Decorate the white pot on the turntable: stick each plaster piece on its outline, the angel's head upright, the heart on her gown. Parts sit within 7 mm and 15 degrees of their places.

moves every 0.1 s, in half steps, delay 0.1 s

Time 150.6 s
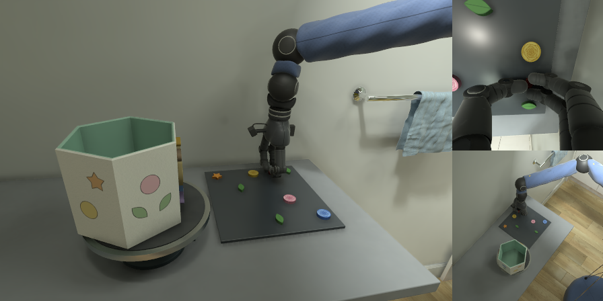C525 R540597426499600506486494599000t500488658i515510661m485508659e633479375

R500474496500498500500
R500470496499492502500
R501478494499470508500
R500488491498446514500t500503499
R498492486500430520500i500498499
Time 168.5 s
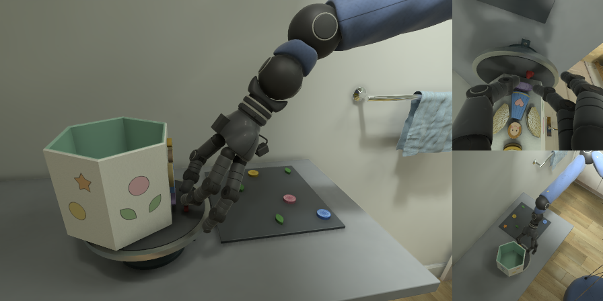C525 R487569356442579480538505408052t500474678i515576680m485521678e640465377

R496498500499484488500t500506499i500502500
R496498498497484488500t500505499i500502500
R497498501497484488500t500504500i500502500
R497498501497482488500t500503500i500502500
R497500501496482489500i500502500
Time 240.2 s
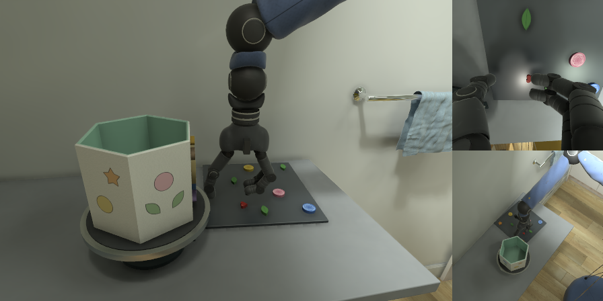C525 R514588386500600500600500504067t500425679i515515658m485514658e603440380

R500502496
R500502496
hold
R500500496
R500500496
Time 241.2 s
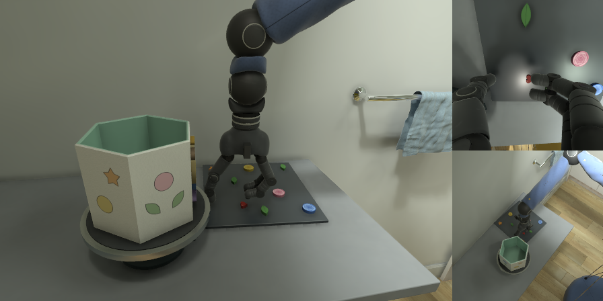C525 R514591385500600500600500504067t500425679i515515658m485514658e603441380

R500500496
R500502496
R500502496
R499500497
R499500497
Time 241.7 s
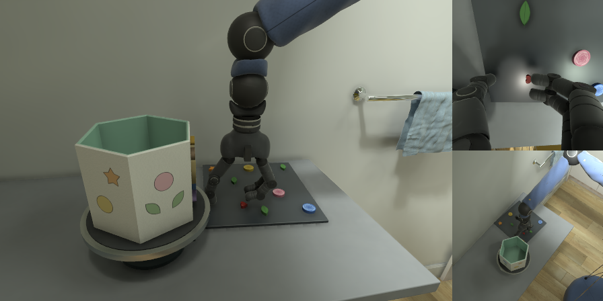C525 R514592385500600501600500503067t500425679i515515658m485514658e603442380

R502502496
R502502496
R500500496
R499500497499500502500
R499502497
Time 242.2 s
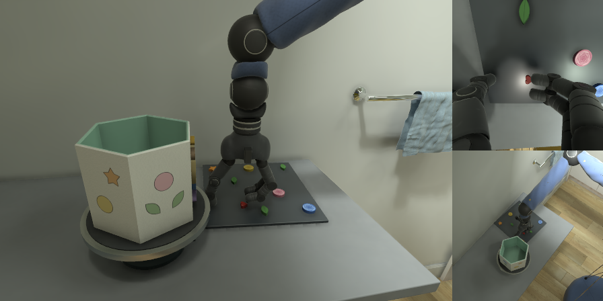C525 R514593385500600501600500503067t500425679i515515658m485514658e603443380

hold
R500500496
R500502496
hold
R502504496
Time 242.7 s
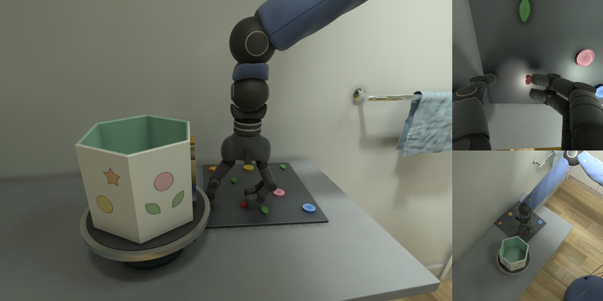C525 R514594385499600500600501503067t500425679i515515658m485514658e604444380

R499506497
R499506497
R502508496
R502510496
R502510496
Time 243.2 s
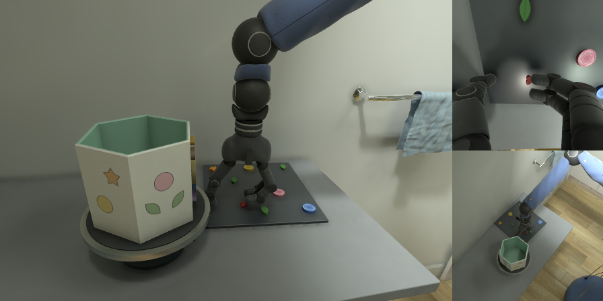C525 R514594385497600500600503503067t500425679i515515658m485514658e605444380

R502512496
R502514496
R502514496
R502516496
hold
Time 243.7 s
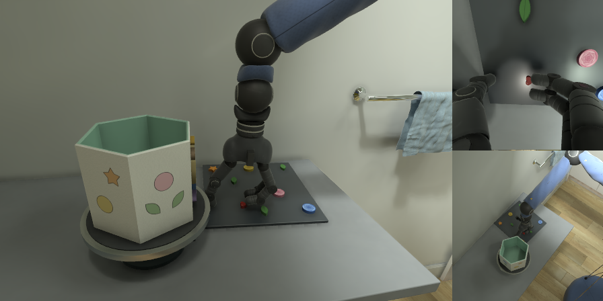C525 R514595385496600500600504503067t500424678i515515658m485514658e606445380

R500516496
R500518496
hold
Rt500501501
hold
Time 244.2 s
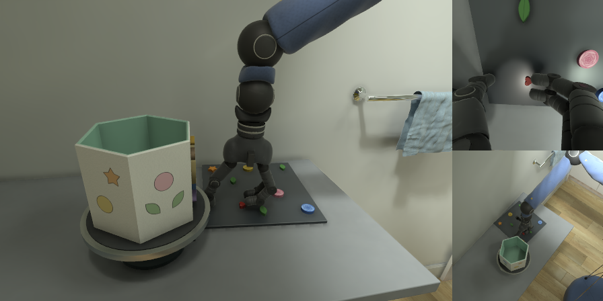C525 R514595385494600500600506503069t500423678i515515658m485514658e607446380

R502516496
hold
hold
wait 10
R498524495500502480500
R496532494501504474500
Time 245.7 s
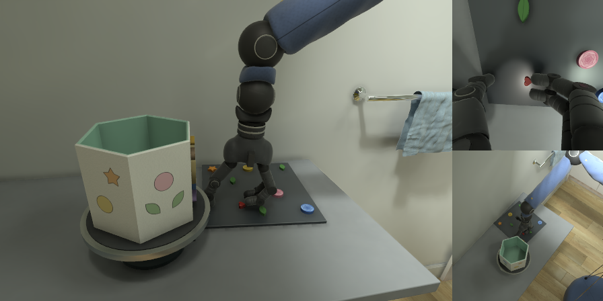C525 R514595385494600500600506503070t500422678i515515658m485514658e608446380

R497534492
R505534493501502478500
hold
R506532496
hold
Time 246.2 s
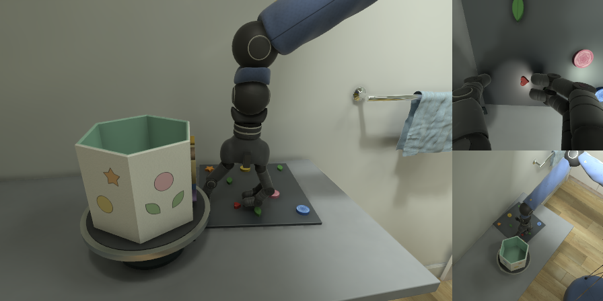C525 R513595384496600500600504501077t500415676i515515658m485514658e605446380

hold
hold
hold
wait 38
R509516495
R511500496
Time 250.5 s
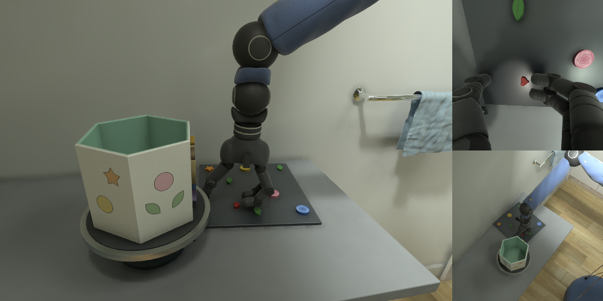C525 R513596384495600500600505501076t500415676i515515658m485514658e605446380

R511486496
R511474496
R509466495
R506462496
R503474497
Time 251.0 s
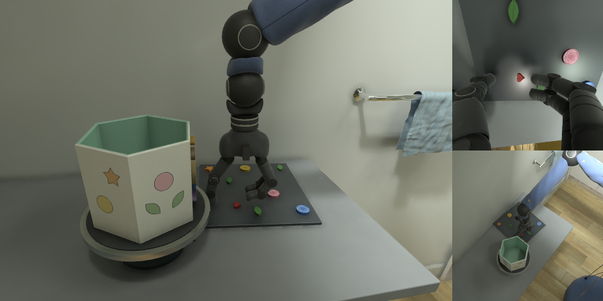C525 R515590384504600500600496501068t500424679i515515658m485514658e601442380

hold
hold
hold
hold
hold
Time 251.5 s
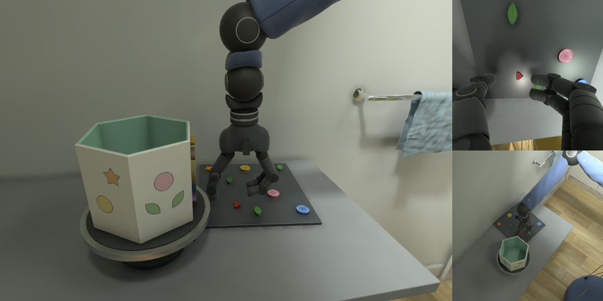C525 R515588384506600500600494501067t500424679i515515658m485514658e600440380

hold
Rt500494498i500506502m500507502
Rt500500498
Rt500501498
Rt500503499
Rt500502499
Rt500502500
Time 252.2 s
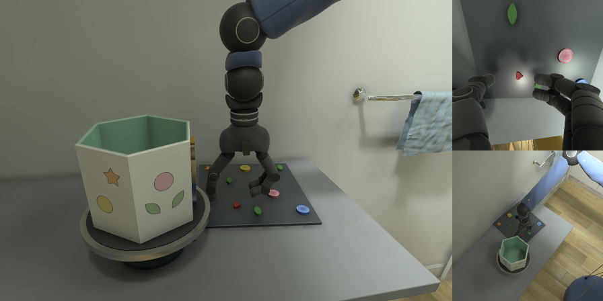C525 R515588384506600500600494501073t500425677i515520660m485521660e600440380

Rt500503500
Rt500503500
Rt500503500
hold
Rt500502500
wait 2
Rt500493501m500499500
Rt500494501i500498499m500497499
Rt500496500i500501500m500500501
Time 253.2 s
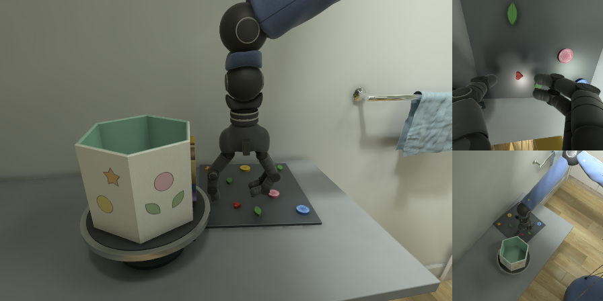C525 R515588384506600500600494501072t500426677i515520660m485520660e600440380

Rt500504499m500501500
Ri500501500
hold
Rt500502500
Rt500502500
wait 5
Rt500492501i500498499m500498499
Rt500497502i500496498m500496498
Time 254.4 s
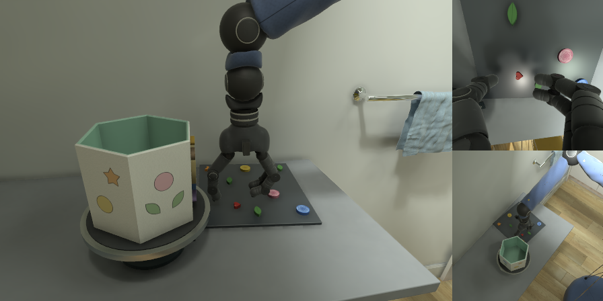C525 R515588384506600500600494501068t500430677i515521660m485521660e600440380

Rt500504503i500495498m500494498
hold
Rt500505501m500498499
hold
hold
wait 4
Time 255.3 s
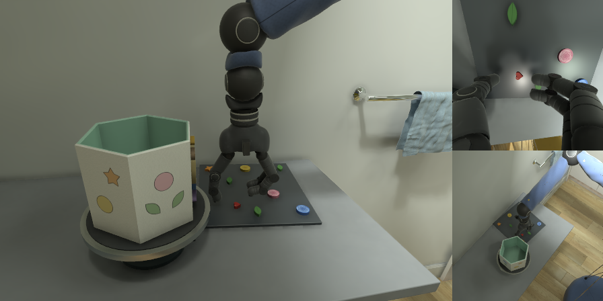C525 R515588384506600500600494501061t500432679i515516658m485515657e600440380

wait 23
Rt500499500i500500501m500501501
Rt500496500i500514512m500514513
Rt500484499i500547523m500548523
Rt500480498i500563518m500563518
Rt500483497i500557506m500557506
Rt500490498
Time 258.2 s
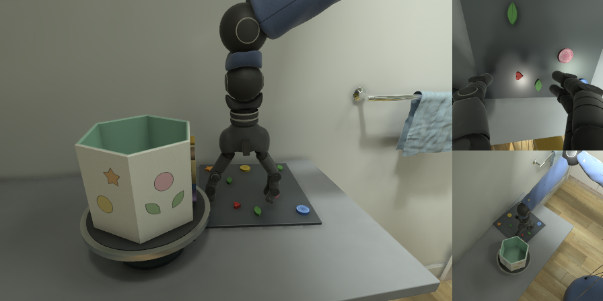C525 R515588384506600500600494501131t500415678i515569681m485569681e600440380

Rm500514497
Ri500504499
hold
Rt500505500i500497500m500496500
R495498496501500503500t500512500i500488500m500488500
R491498496m500488500
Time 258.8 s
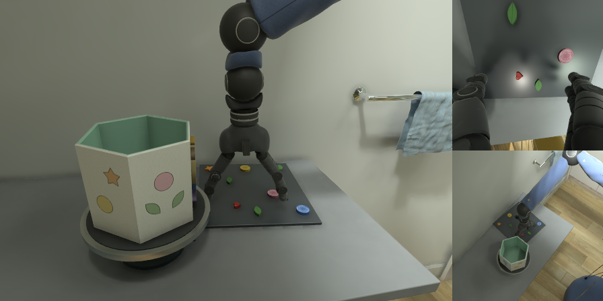C525 R515588384506600500600494501152t500409677i515589679m485589678e600440380

R488496497501502503500t500510499i500491499m500489499
R486496498500502504500t500507499i500491499m500489499
R488498497500502504500t500506500i500490500m500489500e500504500
R488498497500502504500t500506500i500489500m500488500e500504500
R486496496t500507500i500489500m500487500e497502501
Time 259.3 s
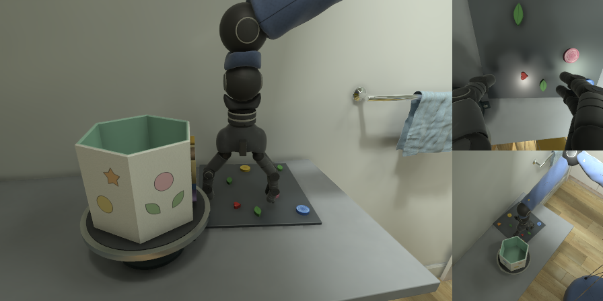C525 R513588384502600500600498500122t500425677i515571678m485569678e601441380

R489498495501500503500t500508500i500489500m500488500
R492494499501500503500t500508500i500489500m500488500
Rt500508500i500489500m500488499
Rt500509500i500489499m500488494
Rt500509500i500488494m500488488
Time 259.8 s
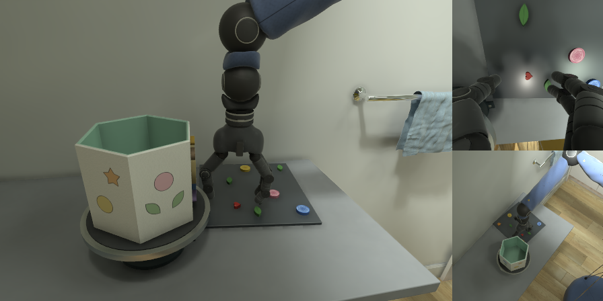C525 R510588384500600501600500499093t500437677i515554678m485551678e600441380

Rt500510500i500488488m500487484
Rt500509500i500487484m500489489
Rt500511493i500489488m500490494
Rt500512488i500490494m500491498
Rt500512484i500491498m500487499
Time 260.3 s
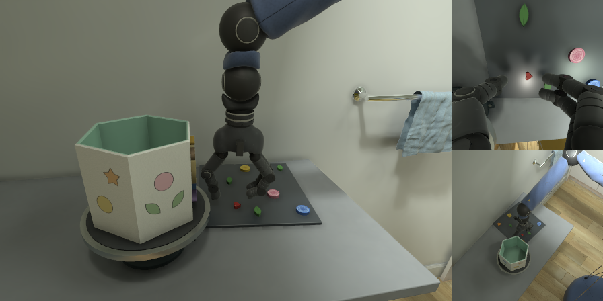C525 R510588384500600501600500499058t500452675i515533662m485531661e601441380

Rt500512488i500487499m500489500
Rt500509494i500489500m500495500
Rt500507498i500495500m500496500
Rt500505500i500496500m500498500
Rt500504500
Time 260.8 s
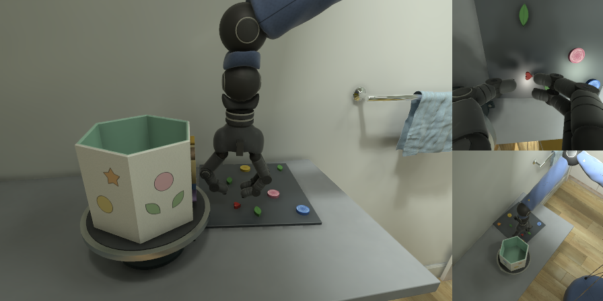C525 R510588384500600501600500499026t500470659i515519660m485518660e601441380

Rt500508500i500498500
hold
Rt500506500
Rt500501500m500499500
Rt500502500m500499500
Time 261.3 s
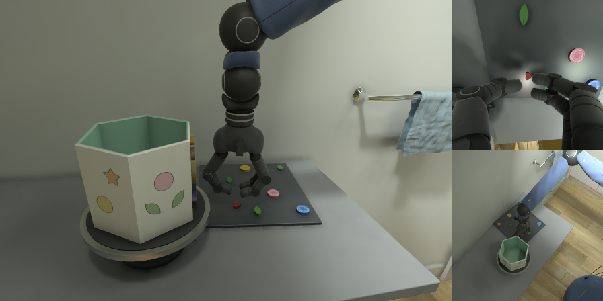C525 R510588384500600500600500499015t500479659i515517660m485517660e601441380

Rt500502499i500499499m500499499
Ri500500499m500501500
Rt500502500i500501500m500501500
Ri500500501
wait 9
R499512497
R499528497
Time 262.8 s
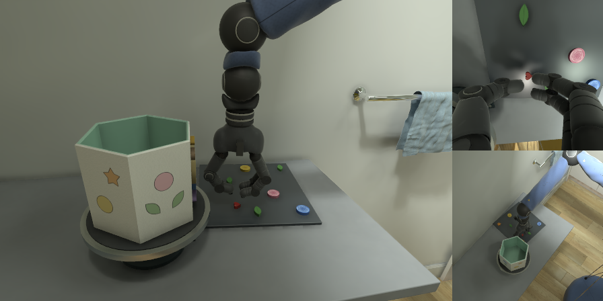C525 R510588384500600501600500499012t500482659i515516660m485517660e601441380

R500536496
R497532497
R497522497499498502500
R499514497
R501504498500500500500
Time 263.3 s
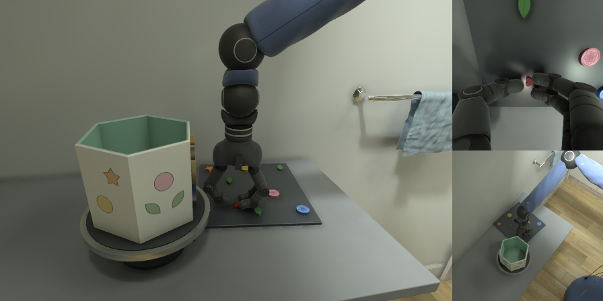C525 R510597384500600500600500500012t500482659i515516660m485517660e599446380

hold
hold
Rt500504500i500495500m500496500
Rt500505500m500495500
Ri500494500m500495500
Rt500504500i500494500m500495500
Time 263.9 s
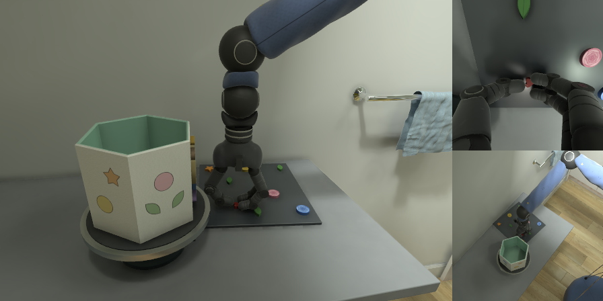C525 R510597384500600500600500500006t500485659i515513661m485514660e599447380

Rt500504500m500495500
Rt500504500m500495500
Rt500500499i500499499m500499499
Rt500501498i500498498m500498498
hold
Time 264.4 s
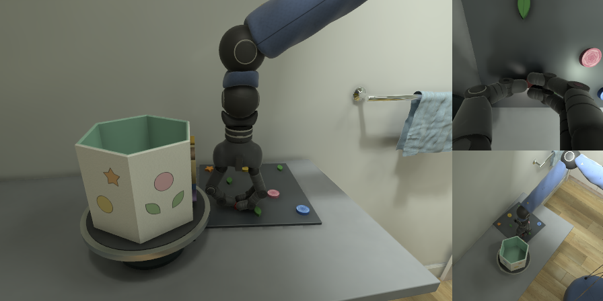C525 R510597384500600500600500500000t500488660i515509661m485510661e599447380

Rt500503498i500496498m500497499
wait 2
R499496497
R499494497
R499490497
R499486497
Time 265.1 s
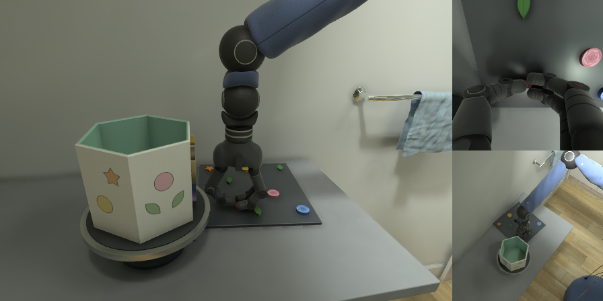C525 R510597384500600500600500500000t500488659i515508661m485510660e599447380

R499480497
R501480498
R501482498
R500488496
hold
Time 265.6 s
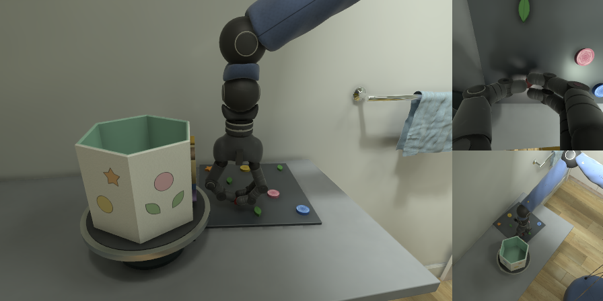C525 R510593384500600500600500500000t500488659i515508661m485510660e600445380

hold
hold
hold
R499494497499500502500
R501492494492498508500
R499488488484496517500
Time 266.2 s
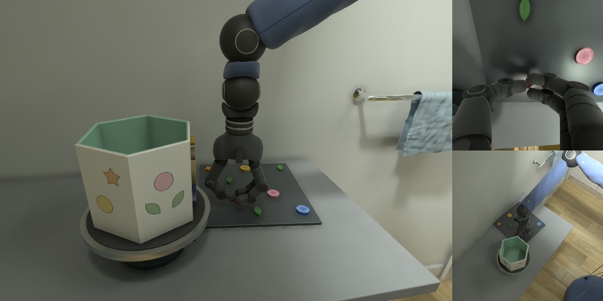C525 R510593384499600499600501500000t500488659i515508661m485510660e600444380

R499480478474496530500
R496468465466496542500e624528500
R490454454463496554500e645540494
R484444447462496562500e651554484
R481438444466500568500e651564475
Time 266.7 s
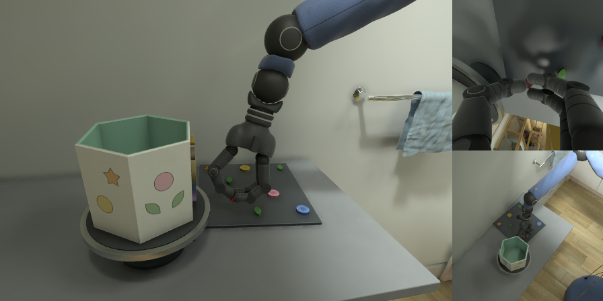C525 R507585375467591473594534500000t500487659i515508661m485510661e625449380

R480434445471504570500e645576464
R482436451477508571500e636584455
R487438459484510570500
R492450468492514567500
R495456476498518565500
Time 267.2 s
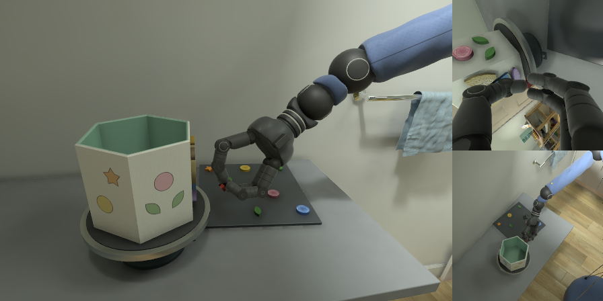C525 R502568363423551462559579486000t500487659i515508661m485510661e660466371

R497468481503522563500
R499476487510524561500
R502486490515524555500
R503492493516522544500
R498498495510518531500
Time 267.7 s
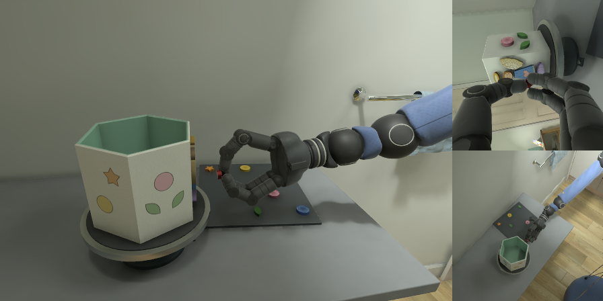C525 R501561361402509480512598487000t500487659i515508661m485510661e675486360

R492498494506510516500
R489498495
R491496496
hold
hold
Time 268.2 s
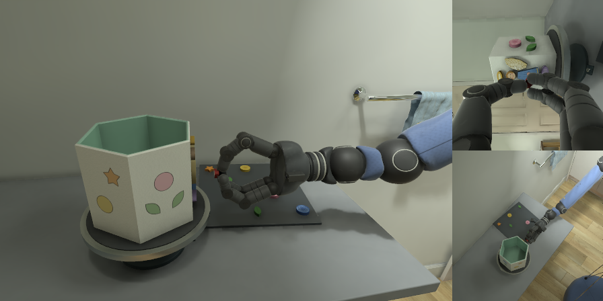C525 R500561360401500486501600490000t500487659i515508661m485510661e674494357

hold
R484498493504500502500e483504508
R467498490505500502500
R458498490506500501500
R466498494506500501500
R476498494
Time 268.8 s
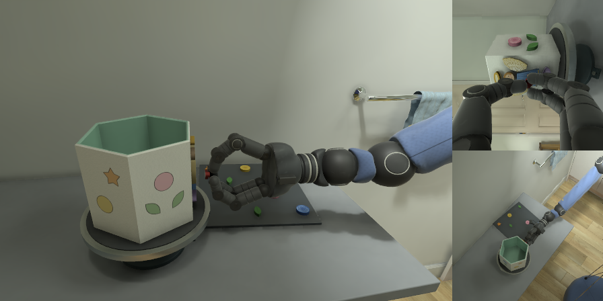C525 R495561359401499486500600493000t500487659i515508661m485510661e670496359

R485498494
R490498493
R492498494
hold
hold
